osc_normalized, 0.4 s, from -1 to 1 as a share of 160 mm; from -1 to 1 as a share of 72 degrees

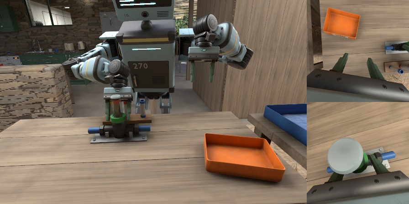R 621 -56 84, 58 6 -81, 10 -100 -1, 71. L 543 270 220, 38 -5 -92, -14 -99 0, 58. Camera 1199 157 380, -92 -11 -36, -11 99 -3

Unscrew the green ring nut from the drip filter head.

[0.001, 0.022, -0.002, 0.000, 0.006, -0.580, -0.29, 0.000, 0.000, 0.000, 0.000, 0.000, 0.000, -0.05]
